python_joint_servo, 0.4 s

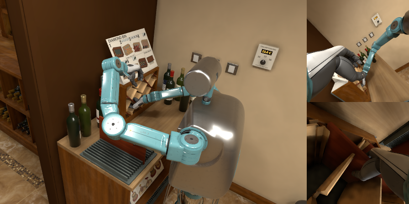R joints 46 61 -62 89 20 -15 -78, 626 -387 145, 97 -23 1, 16 66 -73, 4, tips 15 37 124, 20 55 125, 4 55 125. L joints 96 13 -52 79 117 -77 -23, 417 -66 494, -17 -37 -91, 10 92 -39, 30, tips 15 -24 125, 21 -69 126, 4 -69 126. Torso joints 358. Base. Camera -20 944 1053, 27 -81 -52, -92 -37 10
right.servo_j([0.803, 1.064, -1.081, 1.560, 0.344, -0.258, -1.365])
right.gripper.move(0.004)
right.move_thumb(0.015, 0.037, 0.124)
right.move_index(0.020, 0.055, 0.125)
right.move_middle(0.004, 0.055, 0.125)
left.servo_j([1.679, 0.222, -0.899, 1.372, 2.038, -1.346, -0.400])
left.gripper.move(0.030)
left.move_thumb(0.015, -0.024, 0.125)
left.move_index(0.021, -0.069, 0.126)
left.move_middle(0.004, -0.069, 0.126)
torso.move(0.358)
base.move(0.000, 0.000, 0.000)

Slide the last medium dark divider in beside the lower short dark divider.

right.servo_j([0.889, 1.035, -1.160, 1.484, 0.409, -0.228, -1.404])
right.gripper.move(0.000)
right.move_thumb(0.014, 0.054, 0.117)
right.move_index(0.020, 0.045, 0.121)
right.move_middle(0.005, 0.046, 0.120)
left.servo_j([1.679, 0.222, -0.899, 1.371, 2.038, -1.347, -0.402])
left.move_thumb(0.015, -0.025, 0.125)
